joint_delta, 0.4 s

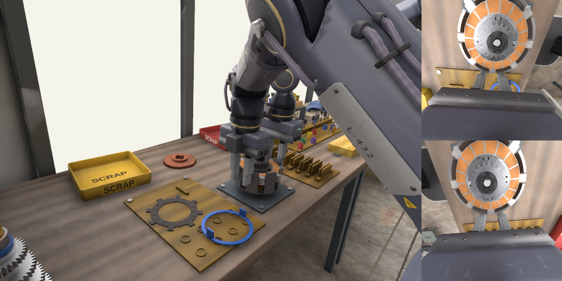R joints -21 42 -6 85 -18 60 -64, 517 -97 65, 0 0 -100, 100 0 0, 25. L joints -11 48 19 81 -35 67 -47, 517 40 65, 0 0 -100, -100 -1 0, 25. Torso joints 430. Base. Camera 167 490 377, 66 -65 -37, -69 -72 4

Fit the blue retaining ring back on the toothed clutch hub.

R500501500499500501500500 L502498500504499498499500 B500500500
